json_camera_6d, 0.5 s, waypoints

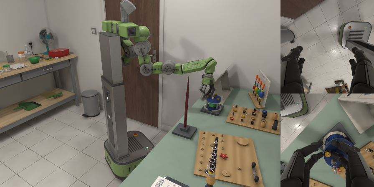R 525 7 1631, 3 91 41, 96 -14 23, 19, tips 18 -17 146, 18 18 147, -18 18 146, -18 -18 146. L -329 -250 2264, 3 91 41, 48 35 -81, 126, tips 18 74 147, 18 -74 147, -18 -74 147, -18 74 147. Base. Camera 820, -3 -91 -41
{"right": {"position": [0.525, 0.007, 1.631], "rotation": [-0.269, -0.388, 0.881, 0.963, -0.140, 0.233], "gripper": 0.019, "thumb": [0.018, -0.017, 0.146], "index": [0.018, 0.018, 0.147], "middle": [-0.018, 0.018, 0.146], "ring": [-0.018, -0.018, 0.146]}, "left": {"position": [-0.329, -0.250, 2.264], "rotation": [0.880, -0.217, 0.424, 0.475, 0.351, -0.807], "gripper": 0.126, "thumb": [0.018, 0.074, 0.147], "index": [0.018, -0.074, 0.147], "middle": [-0.018, -0.074, 0.147], "ring": [-0.018, 0.074, 0.147]}, "base": [0.000, 0.000, 0.000]}

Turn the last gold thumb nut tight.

{"right": {"position": [0.513, 0.012, 1.620], "rotation": [-0.970, -0.076, 0.230, 0.241, -0.408, 0.881], "gripper": 0.020, "thumb": [0.018, -0.017, 0.146], "index": [0.018, 0.018, 0.147], "middle": [-0.018, 0.018, 0.146], "ring": [-0.018, -0.018, 0.146]}, "left": {"position": [-0.329, -0.251, 2.264], "rotation": [0.879, -0.217, 0.424, 0.475, 0.351, -0.807], "gripper": 0.126, "thumb": [0.018, 0.074, 0.147], "index": [0.018, -0.074, 0.147], "middle": [-0.018, -0.074, 0.147], "ring": [-0.018, 0.074, 0.147]}, "base": [0.000, 0.000, 0.000]}
